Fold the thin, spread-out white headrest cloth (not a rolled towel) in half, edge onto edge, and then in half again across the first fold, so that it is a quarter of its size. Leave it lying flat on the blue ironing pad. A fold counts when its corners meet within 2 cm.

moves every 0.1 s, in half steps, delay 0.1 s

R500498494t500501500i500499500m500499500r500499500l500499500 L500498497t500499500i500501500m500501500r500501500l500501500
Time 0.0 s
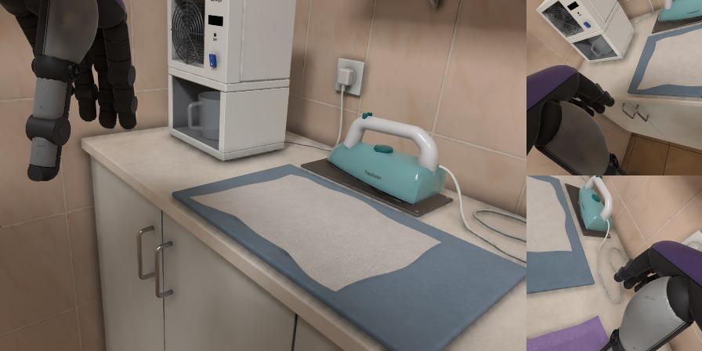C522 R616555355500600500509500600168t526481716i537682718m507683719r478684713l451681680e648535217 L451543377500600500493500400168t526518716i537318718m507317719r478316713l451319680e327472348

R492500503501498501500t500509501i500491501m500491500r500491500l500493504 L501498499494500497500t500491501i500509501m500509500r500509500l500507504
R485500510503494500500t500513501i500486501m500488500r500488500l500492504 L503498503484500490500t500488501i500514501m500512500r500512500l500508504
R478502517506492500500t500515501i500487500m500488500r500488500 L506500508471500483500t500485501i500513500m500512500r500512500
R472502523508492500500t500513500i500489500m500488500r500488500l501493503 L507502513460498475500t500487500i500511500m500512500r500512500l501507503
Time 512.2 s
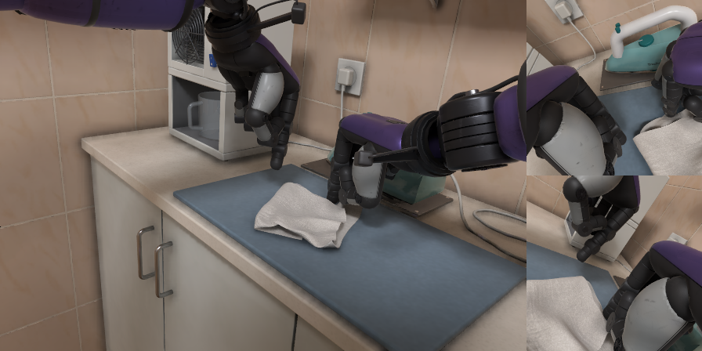C522 R543587438481590539481458589000t537577641i530587719m511576630r483570616l461568605e626483286 L511573449508599485457490410000t536423640i530416718m511424630r482430616l461432605e401500343

R518506476
R514506483i500498499
Ri500501500
hold
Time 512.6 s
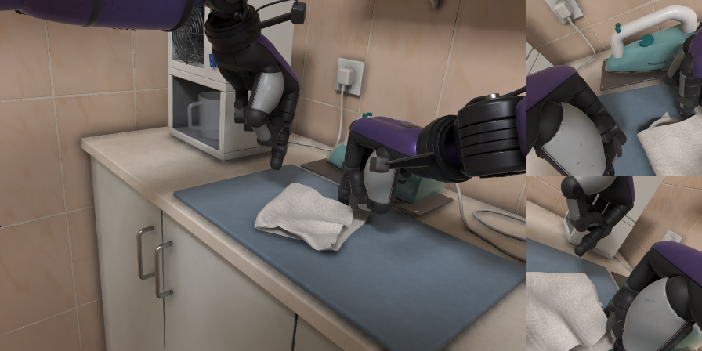C522 R546586435481590539481458589000t537577641i531581717m511576630r483570616l461568605e629484282 L511573449508599485457490410000t536423640i530416718m511424630r482430616l461432605e401500343

hold
Ri499502501
R500498497500500500500i499503501
R504494501499500499500i499503501
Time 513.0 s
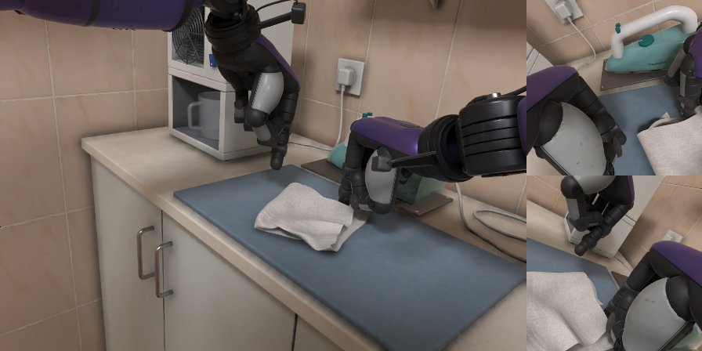C522 R546587435481590538481458589000t537576641i531581717m511576630r483570616l461568605e629483282 L511573449508599485457490410000t536423640i530416718m511424630r482430616l461432605e401500343

R507488507i499503501
R503478517497500497500i499504501
R492472523i500502501
R478476526499500499500i500501500
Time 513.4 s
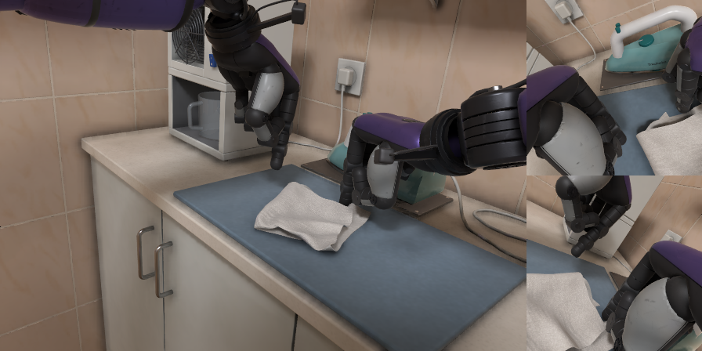C522 R547585437481591538481459589000t537577641i530583718m511576630r483570616l461568605e627479283 L512573449508599485457490410000t536423640i530416718m511424630r482430616l461432605e401500343

R468492522
R471508513
R477518503i500499500
R487518499i500498500
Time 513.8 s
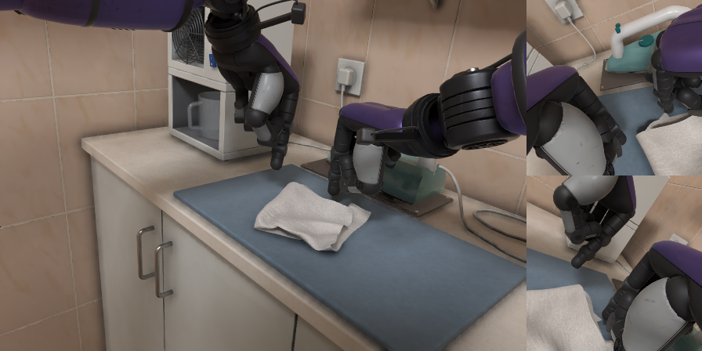C522 R542583442481591536480461590000t537577641i530584718m511576630r483570616l461568605e621475290 L511573449508599486457490410000t536423640i530416718m511424630r482430616l461432605e401500344

R496516496i500499500
R500508497
Ri500501500
hold
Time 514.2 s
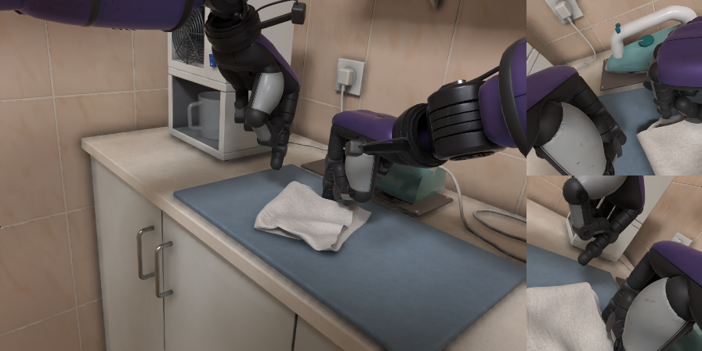C522 R540586442482591537481460590000t537577641i530583718m511576630r483570616l461568605e621479291 L511573449508599486457490410000t536423640i530416718m511424630r482430616l461432605e401500343

hold
Ri499504501
hold
Ri499505502
R501504496
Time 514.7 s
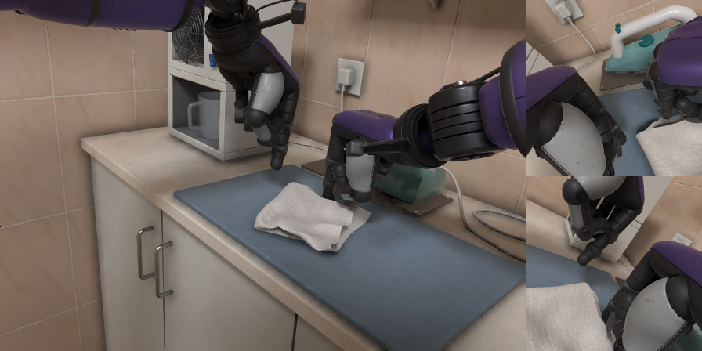C522 R540586442482591537481460589000t537577641i530581717m511576630r483570616l461568605e622480291 L511573449508599486457490410000t536423640i530416718m511424630r482430616l461432605e401500343

R501506496
hold
hold
R501506499
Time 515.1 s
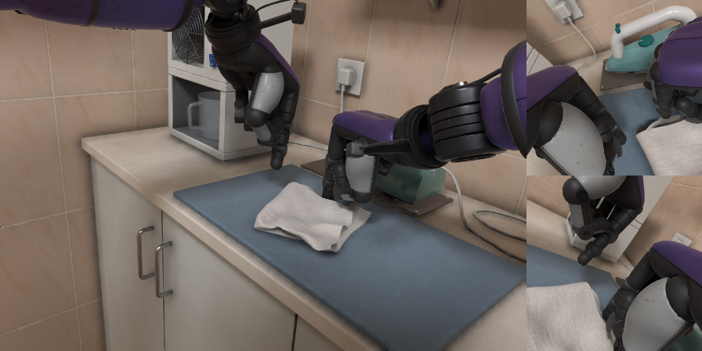C522 R540586442482591537481460589000t537577641i530584718m511576630r483570616l461568605e622480290 L511573449508599486457490410000t536423640i530416718m511424630r482430616l461432605e401500343

hold
hold
R501508499
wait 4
R508508491
R514508486
R520506483
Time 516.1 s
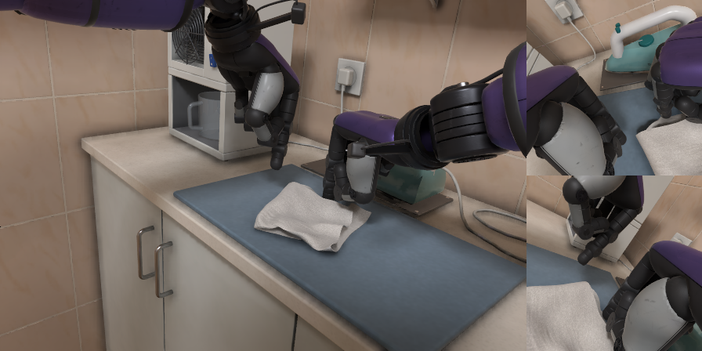C522 R541586441482591537481460589000t537577641i530587719m511576630r483570616l461568605e622480290 L511573449508599486457490410000t536423640i530416718m511424630r482430616l461432605e401500343

R522506483i500498499
R521506481i501496499
R519506480i500497499
R521506481i500499500
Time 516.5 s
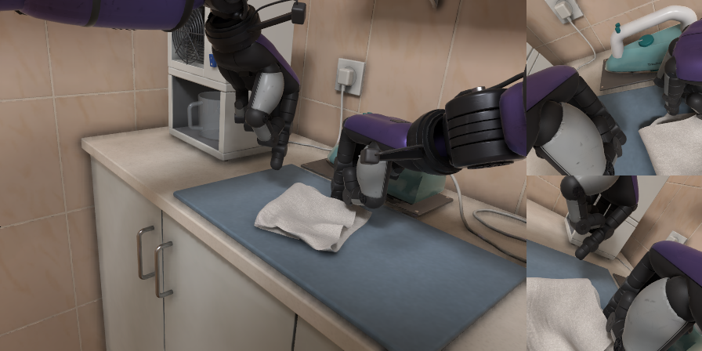C522 R544586438482591538481459589000t537577641i529589720m511576630r483570616l461568605e625481286 L511573449508599485457490410000t536423640i530416718m511424630r482430616l461432605e401500343

R521506481i501496498
R519506480
R518506481
R513506487i501489497
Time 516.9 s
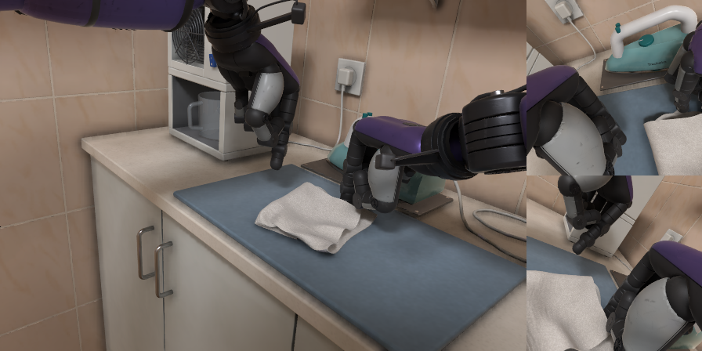C522 R548586435482591538481459589000t537577641i530589719m511576630r483570616l461568605e628482282 L511573449508599485457490410000t536423640i530416718m511424630r482430616l461432605e401500343

Ri502487496
hold
Ri501491496
R500506494i501494497
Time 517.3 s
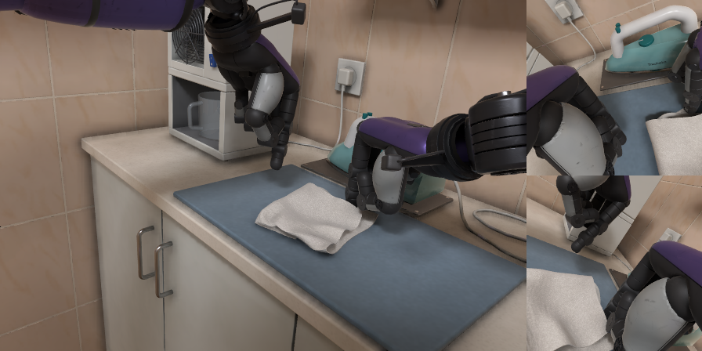C522 R549586434481591538481459589000t537576641i531580716m511576630r483570616l461568605e629482280 L511573449508599486457490410000t536423640i530416718m511424630r482430616l461432605e401500343

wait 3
R500498497500500500500i501496498
R501496499i500497498
R501494499
R497488503
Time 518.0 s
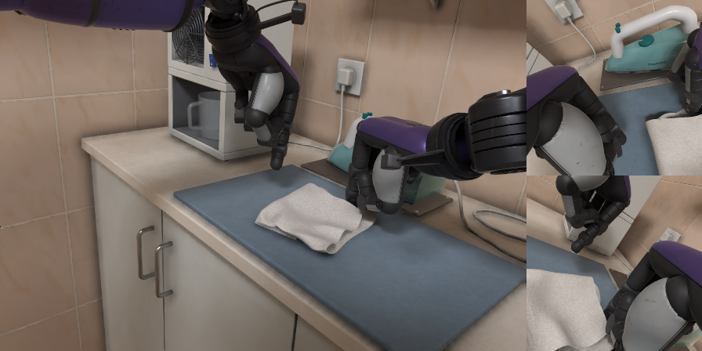C522 R549586434482591537481459589000t536575641i531577716m511576630r483570616l461568605e629481281 L511573449508599485457490410000t536423640i530416718m511424630r482430616l461432605e401500343

R492486506i500501500
R489494506i500502501
R487502502i499503501
R490508499500500500500
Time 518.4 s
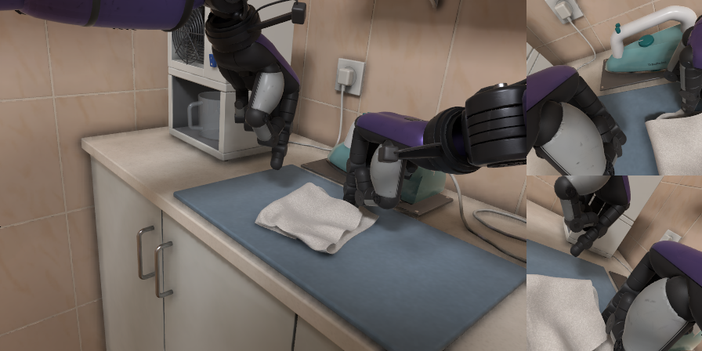C522 R548585436481591537481460589000t536575641i531578716m511576630r483570616l461568605e628480282 L511573449508599486457490410000t536423640i530416718m511424630r482430616l461432605e401500343

R496506496i499504501
R499504496
hold
Ri499504502
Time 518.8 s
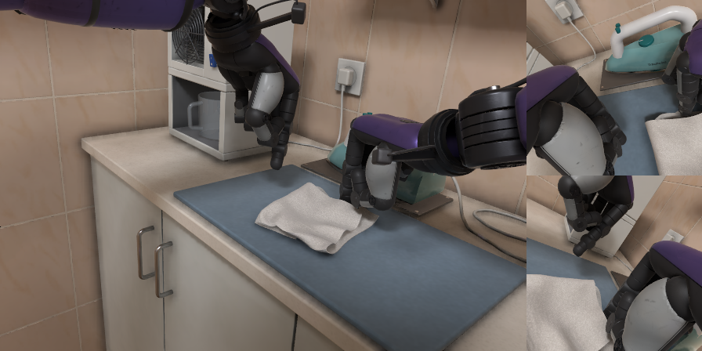C522 R547586436482591537481460589000t537576641i531579716m511576630r483570616l461568605e627480283 L511573449508599486457490410000t536423640i530416718m511424630r482430616l461432605e401500343

Ri499505502
Ri499507502
Ri499506502
hold
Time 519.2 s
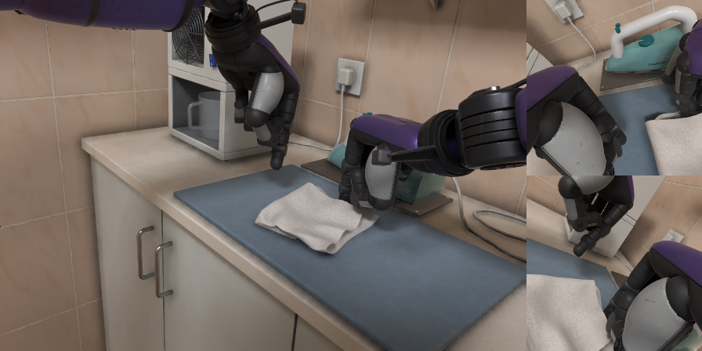C522 R547586436481591537481460589000t537577641i530582717m511576630r483570616l461568605e627481283 L511573449508599486457490410000t536423640i530416718m511424630r482430616l461432605e401500343

hold
hold
R501504499
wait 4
R506506494i500502500
R514504486
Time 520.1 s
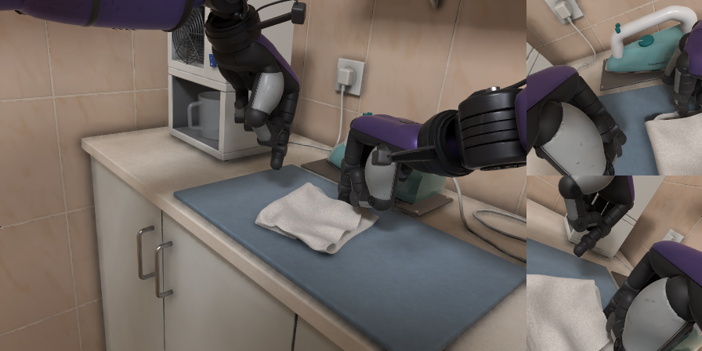C522 R547586436481591537481459589000t537577641i530585718m511576630r483570616l461568605e627481283 L511573449508599486457490410000t536423640i530416718m511424630r482430616l461432605e401500343

R519504480i500500499
R522504477i501493498
R521504478i501492498
R521502478i502489497
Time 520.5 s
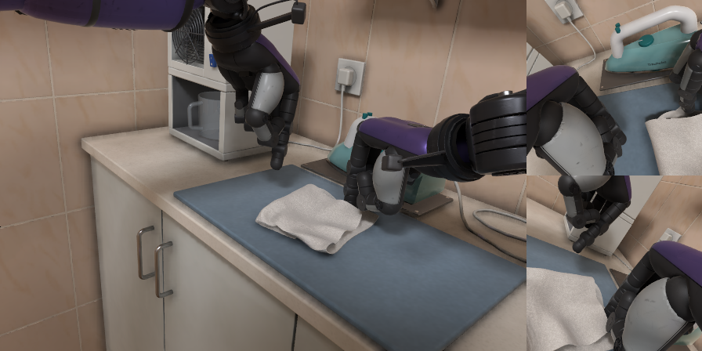C522 R550586432481591538481459589000t537577641i530587718m511576630r483570616l461568605e630482279 L512573449508599485457490410000t536423640i530416718m511424630r482430616l461432605e401500343

R521504478i501491497
R522506477i501493497
R522506477
R522506477
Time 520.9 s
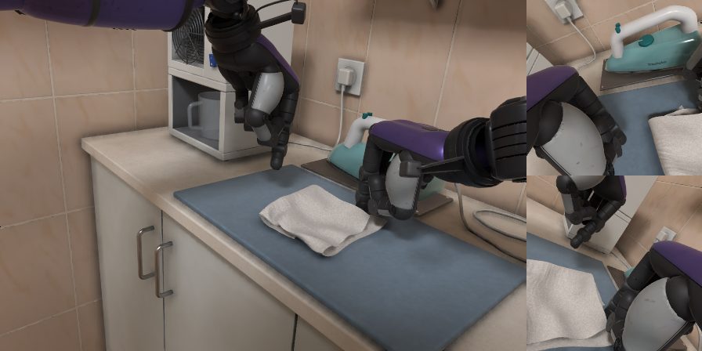C522 R554586429481591538481459589000t537577641i531579716m511576630r483570616l461568605e633483274 L511573449508599485457490410000t536423640i530416718m511424630r482430616l461432605e401500343

R522506477i501495498
R522506477i501493497
R517506483
R510506490i501493497
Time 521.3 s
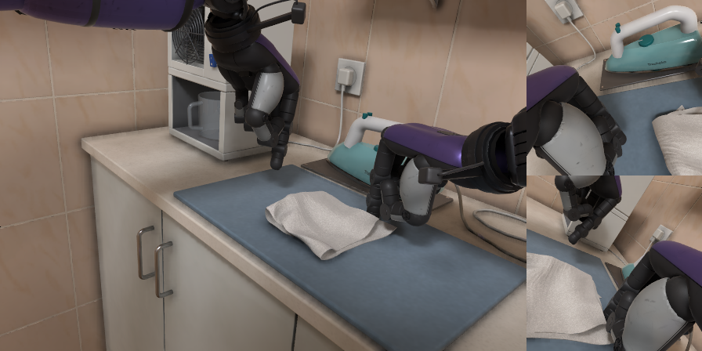C522 R558586424481591538481459589000t537577641i531578715m511576630r483570616l461568605e636483269 L511573449508599485457490410000t536423640i530416718m511424630r482430616l461432605e401500343

Ri501493497
hold
hold
R504504496 L497494489506504497500
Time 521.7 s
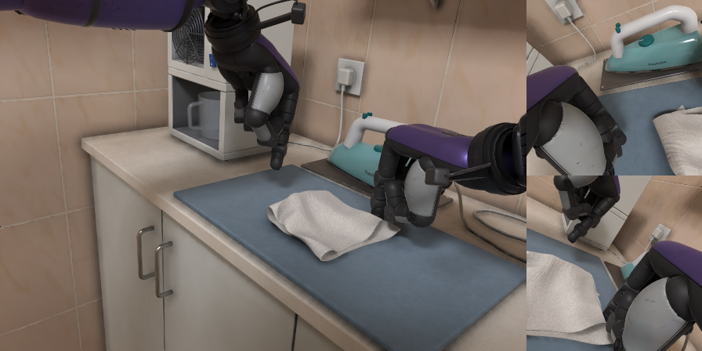C522 R559586424481591538481459589000t537577641i532575715m511576630r483570616l461568605e636483268 L511573449508599486457490410000t536423640i530416718m511424630r482430616l461432605e401500343

R504502496 L497494486511506497500
R503500497 L494492483514508497500
R504496499i501494498 L497490477514510494500
R504492499i501496498 L497490472515512493500
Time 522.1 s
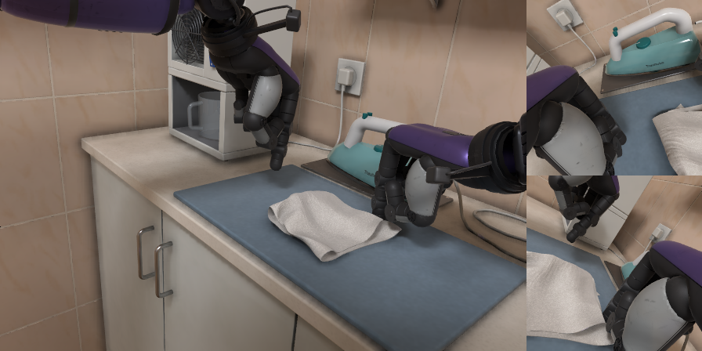C522 R559586424481591537481459589000t537577641i532572713m511576630r483570616l461568605e636482268 L511573448509599493454498411000t536423640i530416718m511424630r482430616l461432605e390498348

R504488499 L492492468517514494500
R503484497500500497500i499504501 L491494461520518491500e431532519
R503482497i498508503 L491496452520518488500e423552520
R501482496i498509503 L488500449520518486500
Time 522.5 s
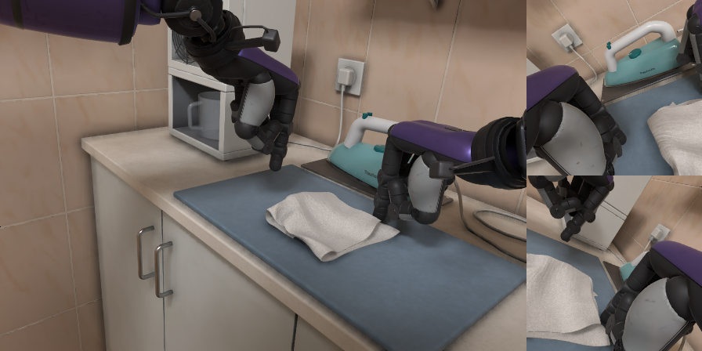C522 R560584424482591537480460589000t536574641i532576715m511576630r483570616l461568605e635479268 L511571442514599508445515417000t536423640i530416718m511424630r482430616l461432605e371496353

R503482494i499503501 L486502448518520484500
R506482491i500503501 L488506444517520483500
R504482490 L488510441514518483500
R507480487 L488512432512516484500
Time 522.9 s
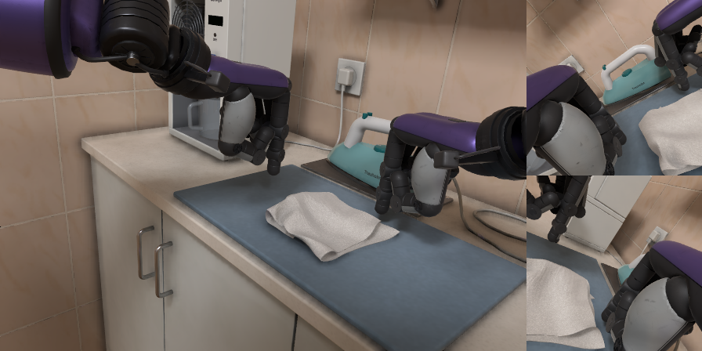C522 R561581423482591537480460589000t537576641i531581717m511576630r483570616l461568605e635476267 L509570432528593524439537430000t536423640i530416718m511424630r482430616l461432605e350504355

R508480483i499502501 L492512425507514487500
R510478479 L499512426501510493500
R510480479 L505510438
R510486481 L506512450
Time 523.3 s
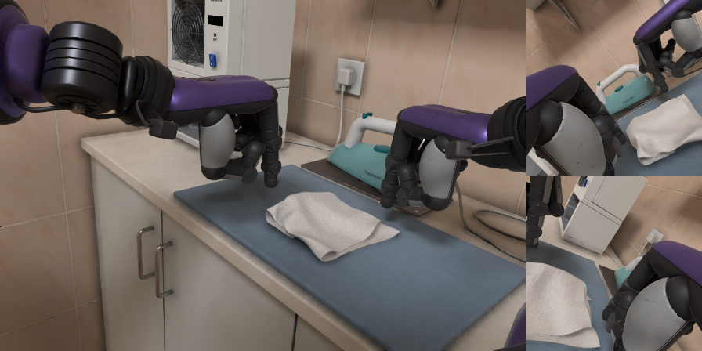C522 R562577420482591538480459589000t537577641i530583718m511576630r483570616l461568605e636474262 L508571418540587530438550439000t536423640i530416718m511424630r482430616l461432605e336518355

R504490484 L505510463
L503506480
R501496496
hold
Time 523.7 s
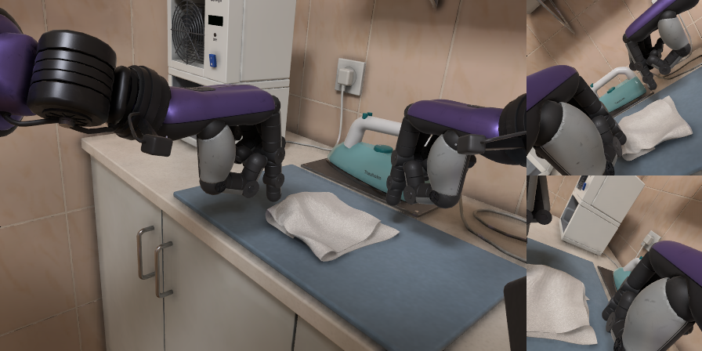C522 R563575417482591538480459589000t537577641i530584718m511576630r483570616l461568605e636472259 L509573410540587529437549439000t536423640i530416718m511424630r482430616l461432605e336520354

hold
R499498496 L510500487
R496500493500500500500 L519502477
R491504492 L529506470500500503500
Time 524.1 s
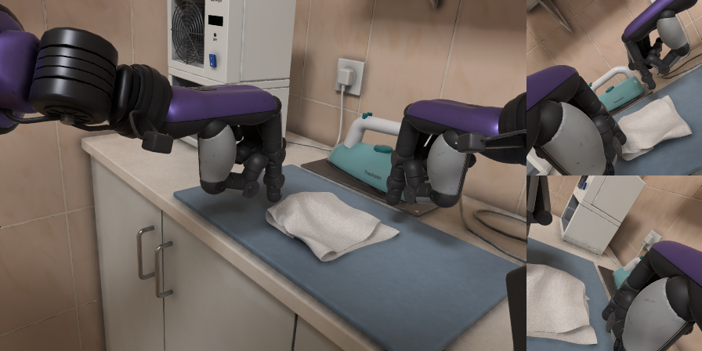C522 R563575417482591537480460589000t537577641i530584718m511576630r483570616l461568605e636471260 L510573410540588528437548439000t536423640i530416718m511424630r482430616l461432605e337519355

R489506492501500501500 L533506466
R486506492 L536508463
R486508492 L535512464
R484506496 L536512465500500500500
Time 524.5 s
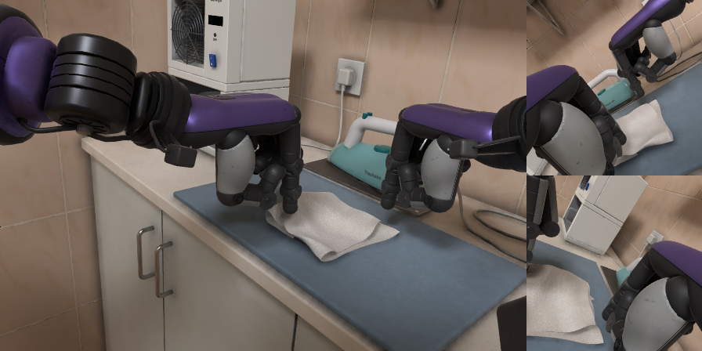C522 R560576416482591537480460589000t537577641i530584718m511576630r483570616l461568605e637473260 L516575403539588527436547439000t536423640i530416718m511424630r482430616l461432605e343521355

R483508497 L536512465
R484510499 L535514464
R486512500 L531518468
R490520499 L522524477
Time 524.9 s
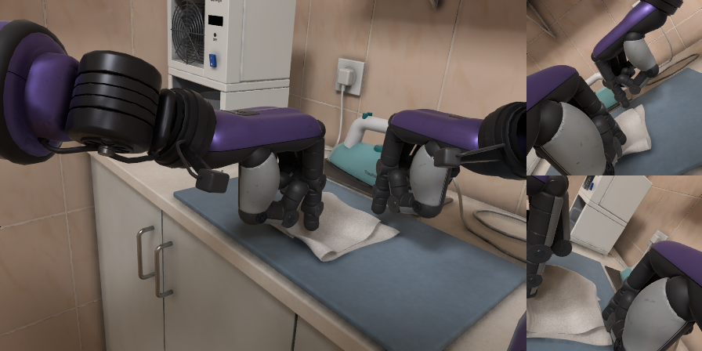C522 R557579416482591537480460589000t537577641i530584718m511576630r483570616l461568605e637476262 L524578396538588527436546439000t536423640i530416718m511424630r482430616l461432605e351524355

R494524497 L511530489
R499524496 L503528494
R500516497 L499518496
R501506496 L497506497
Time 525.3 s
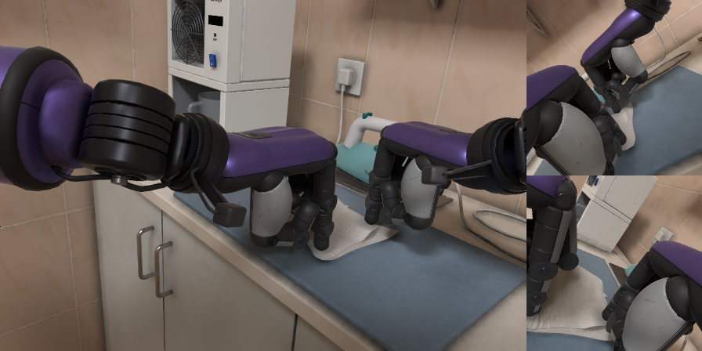C522 R555584416482591537480460589000t537577641i530584718m511576630r483570616l461568605e637480264 L527584393538588527436547439000t536423640i530416718m511424630r482430616l461432605e355529354

hold
Li500501500
hold
hold
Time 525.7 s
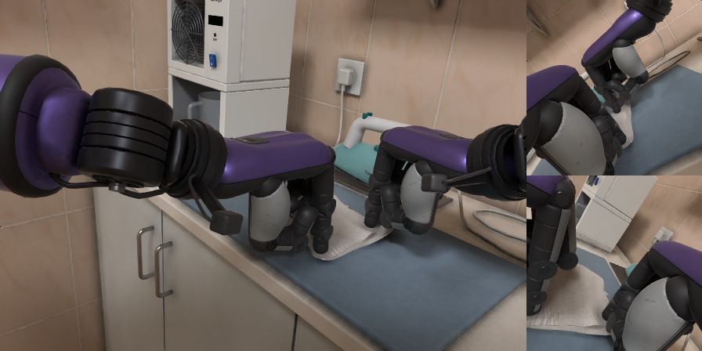C522 R555585416481591537480459589000t537577641i530584718m511576630r483570616l461568605e638482263 L527585393539588527436547439000t536423640i530415718m511424630r482430616l461432605e354530354

R501498499
hold
hold
R501498499
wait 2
R500498497 Li500498501
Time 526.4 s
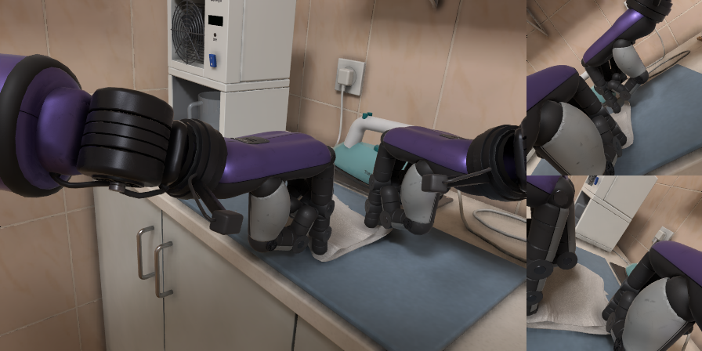C522 R555585416481591537480459589000t537577641i530584718m511576630r483570616l461568605e638482264 L527585393539588527436547439000t536423640i530418718m511424630r482430616l461432605e354530354

R500498497 L500500497
R500500497
L501502499
R500500497
